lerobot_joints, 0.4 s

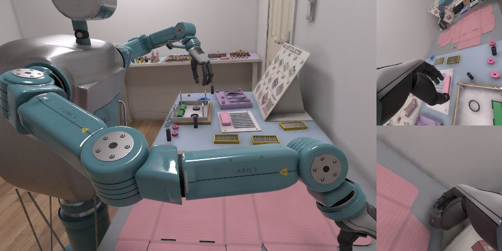R joints 88 37 -66 50 55 -57 27, 746 -388 20, 0 0 -100, 98 -22 0, 24, tips 15 24 124, 24 63 125, 6 64 126. L joints 85 93 -54 126 108 -65 -12, 430 330 168, 0 -1 -100, -71 71 -1, 36, tips 15 -21 124, 24 -73 125, 6 -72 125. Torso joints 168. Base. Camera 513 -720 418, -13 91 -39, 99 11 -6
{"right_j1.pos": 87.8, "right_j2.pos": 37.1, "right_j3.pos": -66.0, "right_j4.pos": 50.2, "right_j5.pos": 55.0, "right_j6.pos": -57.4, "right_j7.pos": 27.4, "right_grip.pos": 25, "right_thumb_x.pos": 14.9, "right_thumb_y.pos": 24.2, "right_thumb_z.pos": 124.3, "right_index_x.pos": 23.7, "right_index_y.pos": 62.8, "right_index_z.pos": 125.4, "right_middle_x.pos": 6.1, "right_middle_y.pos": 63.9, "right_middle_z.pos": 125.7, "left_j1.pos": 84.9, "left_j2.pos": 93.3, "left_j3.pos": -53.9, "left_j4.pos": 125.7, "left_j5.pos": 107.8, "left_j6.pos": -65.4, "left_j7.pos": -11.9, "left_grip.pos": 38, "left_thumb_x.pos": 14.8, "left_thumb_y.pos": -21.4, "left_thumb_z.pos": 124.3, "left_index_x.pos": 24.3, "left_index_y.pos": -72.7, "left_index_z.pos": 125.1, "left_middle_x.pos": 6.1, "left_middle_y.pos": -72.4, "left_middle_z.pos": 125.2, "t1.pos": 168.3, "forward.pos": 0.0, "left.pos": 0.0, "turn_left.pos": 0.0}

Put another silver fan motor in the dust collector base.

{"right_j1.pos": 88.1, "right_j2.pos": 37.2, "right_j3.pos": -65.9, "right_j4.pos": 50.5, "right_j5.pos": 55.1, "right_j6.pos": -57.9, "right_j7.pos": 27.4, "right_grip.pos": 7, "right_thumb_x.pos": 16.3, "right_thumb_y.pos": 38.8, "right_thumb_z.pos": 121.4, "right_index_x.pos": 22.8, "right_index_y.pos": 59.6, "right_index_z.pos": 124.6, "right_middle_x.pos": 6.1, "right_middle_y.pos": 57.5, "right_middle_z.pos": 123.6, "left_j1.pos": 84.9, "left_j2.pos": 93.4, "left_j3.pos": -53.9, "left_j4.pos": 125.7, "left_j5.pos": 107.8, "left_j6.pos": -65.4, "left_j7.pos": -11.9, "left_grip.pos": 38, "left_thumb_x.pos": 14.8, "left_thumb_y.pos": -21.5, "left_thumb_z.pos": 124.3, "left_index_x.pos": 24.3, "left_index_y.pos": -72.8, "left_index_z.pos": 125.0, "left_middle_x.pos": 6.1, "left_middle_y.pos": -72.5, "left_middle_z.pos": 125.1, "t1.pos": 168.3, "forward.pos": -0.1, "left.pos": 0.0, "turn_left.pos": 0.0}
